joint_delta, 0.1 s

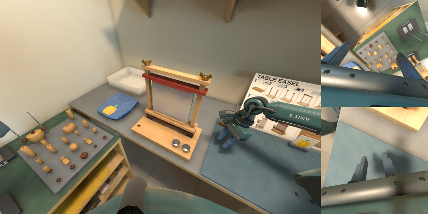R joints 60 79 -79 107 -84 68 -63, 373 -349 86, -4 29 -96, 100 -6 -6, 34. L joints 126 73 -85 124 -57 115 -121, 290 300 401, 0 0 -100, 0 100 0, 110. Torso joints 393. Base. Camera 112 -14 568, 74 -13 -66, -17 -99 0

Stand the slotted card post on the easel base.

R390506602444577439477500 B500500500
